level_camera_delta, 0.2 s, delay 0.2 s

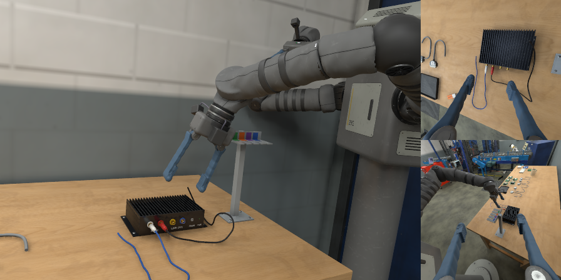R 241 -87 1119, -41 50 -76, -88 -1 47, 124. L -38 229 785, -38 92 0, 83 34 44, 80. Camera 384, 1 16 99, 100 -9 0

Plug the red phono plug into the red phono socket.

done
